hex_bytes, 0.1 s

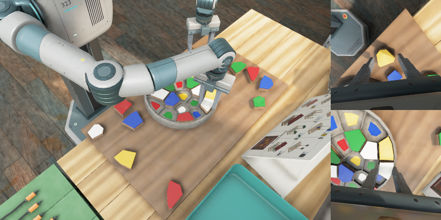R 162 803 544, 0 100 0, 88 0 -47, 43. L 152 828 850, 0 100 0, 99 0 16, 76. Base. Camera 879, 0 84 54, 100 0 0

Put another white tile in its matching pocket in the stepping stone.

7FC801821800800800BEC7FB809821800800800686800800800
